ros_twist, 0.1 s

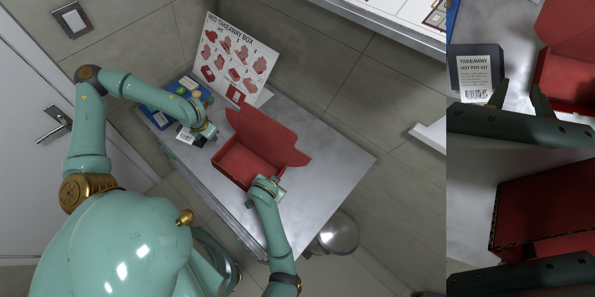R 495 -85 874, 52 -1 -86, 1 100 -1, 9. L 464 209 983, 27 0 -96, -1 -100 -1, 45. Base. Camera 200 -120 1670, 33 32 -89, 65 -76 -4

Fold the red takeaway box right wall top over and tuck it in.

right_twist: {linear: {x: 0.000, y: 0.000, z: 0.000}, angular: {x: 0.00, y: 0.00, z: 0.00}}
right_gripper: {position: 0.000}
left_twist: {linear: {x: 0.000, y: 0.000, z: 0.000}, angular: {x: 0.00, y: 0.00, z: 0.00}}
left_gripper: {position: 0.045}
cmd_vel: {linear: {x: 0.084, y: 0.210}, angular: {z: -0.22}}
